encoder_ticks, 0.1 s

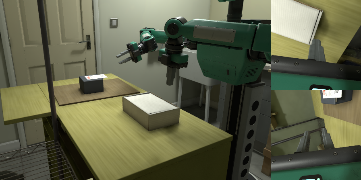R joints 90 76 -93 140 19 -70 -6, 565 -331 204, 93 -9 -36, -36 2 -93, 30. L joints 105 40 -93 97 -74 89 -116, 597 163 201, -1 -12 -99, -11 99 -12, 0. Torso joints 653. Base. Camera 1158 857 463, -48 -82 -32, -86 51 0
3073,2913,989,3637,2265,1252,1975,30,3237,2499,991,3152,1204,3062,725,0,653,0,0,2048

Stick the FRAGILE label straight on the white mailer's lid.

2999,3026,972,3607,2042,1400,2064,31,3258,2462,971,3148,1175,3110,667,0,652,0,0,2048
